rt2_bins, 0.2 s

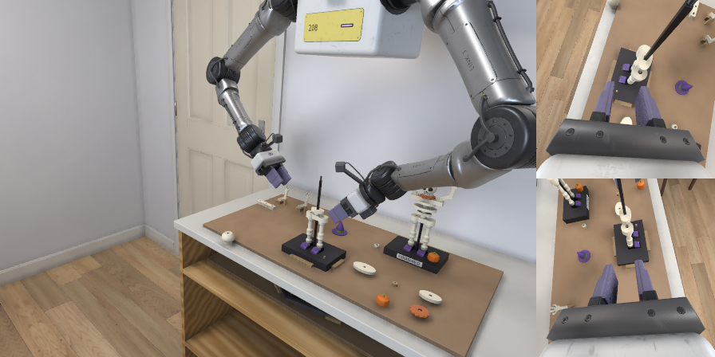R 118 -124 1009, -20 75 -63, 96 26 1, 30. L 85 98 979, 27 -65 -71, -92 -38 0, 35. Base. Camera 757 718 1366, -54 -78 -32, -83 56 5

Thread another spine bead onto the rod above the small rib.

0 128 128 128 128 128 128 175 130 163 117 128 128 153 169 128 128 128
